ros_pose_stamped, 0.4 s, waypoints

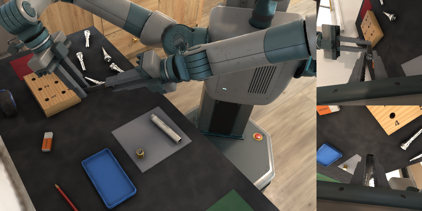R 310 -497 111, 3 49 -87, -100 7 0, 19. L 316 -401 158, -7 -87 -49, -24 49 -84, 19. Camera 873 -203 738, -65 -8 -75, -15 99 2
right_pose: {position: {x: 0.3097, y: -0.4969, z: 0.1109}, orientation: {x: -0.660, y: 0.707, z: 0.175, w: 0.184}}
right_gripper: {position: 0.0195}
left_pose: {position: {x: 0.3161, y: -0.4007, z: 0.1579}, orientation: {x: 0.085, y: -0.858, z: 0.498, w: 0.089}}
left_gripper: {position: 0.0189}

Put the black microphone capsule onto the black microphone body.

right_pose: {position: {x: 0.3092, y: -0.4967, z: 0.1115}, orientation: {x: -0.660, y: 0.707, z: 0.176, w: 0.186}}
right_gripper: {position: 0.0000}
left_pose: {position: {x: 0.3157, y: -0.4012, z: 0.1573}, orientation: {x: -0.362, y: -0.785, z: 0.472, w: -0.176}}
left_gripper: {position: 0.0094}
